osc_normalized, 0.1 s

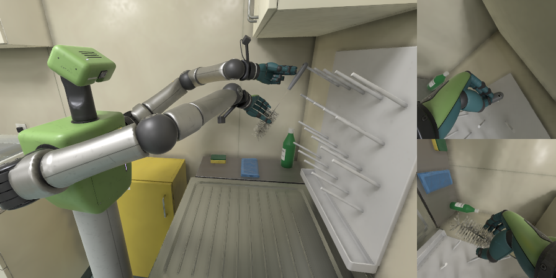R 617 327 380, 80 21 -56, -24 97 3, 48, tips 15 12 125, 21 75 126, 4 75 125, -12 75 122, -27 71 109. L 697 338 565, 99 -12 -6, -12 -99 12, 0, tips 15 -41 124, 24 -50 125, 6 -50 125, -10 -41 60, -21 -41 54. Camera 598 -526 615, -24 90 -36, 97 25 -2

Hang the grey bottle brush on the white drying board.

[0.007, 0.003, -0.001, 0.000, 0.000, 0.000, 0.32, 0.000, 0.000, 0.000, 0.000, 0.000, 0.000, 0.000, 0.000, 0.000, 0.000, 0.000, 0.000, 0.000, 0.000, 0.000, 0.021, 0.005, -0.019, 0.000, 0.000, 0.000, 0.99, 0.000, 0.000, 0.000, 0.000, 0.000, 0.000, 0.000, 0.000, 0.000, 0.000, 0.000, 0.000, 0.000, 0.000, 0.000]
